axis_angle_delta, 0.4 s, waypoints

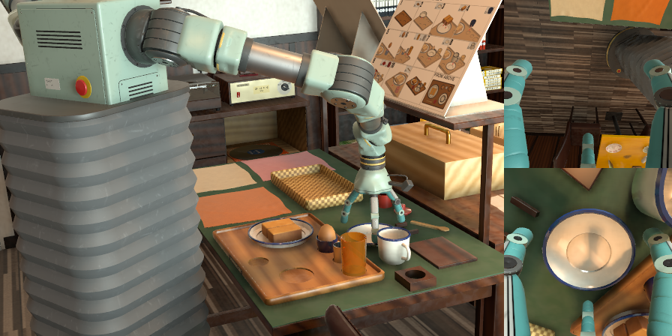R 452 -448 43, 1 0 -100, -88 48 0, 142, tips 0 -82 147, 70 40 147, -70 40 147. L 393 343 484, 0 0 -100, 0 -100 0, 142, tips 0 82 147, 71 -41 147, -71 -41 147. Base. Camera -961 -1205 702, 75 60 -30, 61 -79 -6

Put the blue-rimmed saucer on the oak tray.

right position: 0.0 0.0 -2.6; rotation: -0.29 0.42 -0.86 0.1; thumb: 0.0 0.0 0.0; index: 0.0 0.0 0.0; middle: 0.0 0.0 0.0
left position: 0.0 0.0 0.0
base: 0.0 0.0 0.0
